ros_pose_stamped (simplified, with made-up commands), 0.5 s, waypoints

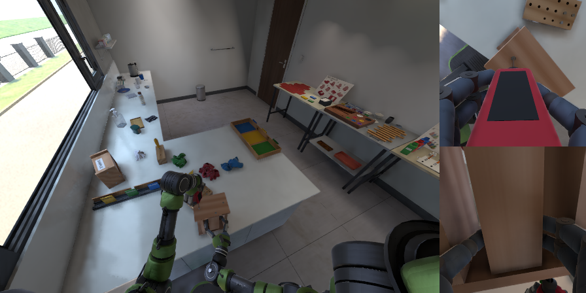R 433 -9 1002, 97 26 0, -26 97 -1, 53, tips 0 -35 145, 12 35 146, -12 35 146. L 468 67 1187, 1 -1 -100, 76 -65 2, 35, tips 0 27 144, 12 -26 146, -12 -24 146. Base. Head -6 43. Camera 112 -9 1850, 72 -7 -69, -10 -99 0
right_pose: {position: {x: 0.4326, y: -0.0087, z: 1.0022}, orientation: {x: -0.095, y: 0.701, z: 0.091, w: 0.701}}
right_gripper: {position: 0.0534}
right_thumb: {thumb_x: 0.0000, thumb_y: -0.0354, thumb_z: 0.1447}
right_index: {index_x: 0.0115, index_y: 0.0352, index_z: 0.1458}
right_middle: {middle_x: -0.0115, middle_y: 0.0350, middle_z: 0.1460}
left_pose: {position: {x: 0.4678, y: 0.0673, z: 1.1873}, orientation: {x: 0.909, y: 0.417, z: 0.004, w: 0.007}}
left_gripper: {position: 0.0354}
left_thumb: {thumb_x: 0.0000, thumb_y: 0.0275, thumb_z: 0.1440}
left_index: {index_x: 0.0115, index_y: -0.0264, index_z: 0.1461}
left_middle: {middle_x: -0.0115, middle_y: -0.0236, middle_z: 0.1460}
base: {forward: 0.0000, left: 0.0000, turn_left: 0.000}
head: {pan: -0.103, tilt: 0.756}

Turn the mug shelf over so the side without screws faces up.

right_pose: {position: {x: 0.4335, y: -0.0085, z: 1.0022}, orientation: {x: -0.101, y: 0.700, z: 0.098, w: 0.700}}
right_gripper: {position: 0.0382}
right_thumb: {thumb_x: 0.0000, thumb_y: 0.0031, thumb_z: 0.1316}
right_index: {index_x: 0.0115, index_y: 0.0021, index_z: 0.1344}
right_middle: {middle_x: -0.0115, middle_y: 0.0027, middle_z: 0.1350}
left_pose: {position: {x: 0.4662, y: 0.0683, z: 1.1911}, orientation: {x: 0.881, y: 0.473, z: -0.004, w: -0.004}}
left_gripper: {position: 0.0203}
left_thumb: {thumb_x: 0.0000, thumb_y: -0.0091, thumb_z: 0.1264}
left_index: {index_x: 0.0115, index_y: 0.0028, index_z: 0.1350}
left_middle: {middle_x: -0.0115, middle_y: 0.0049, middle_z: 0.1342}
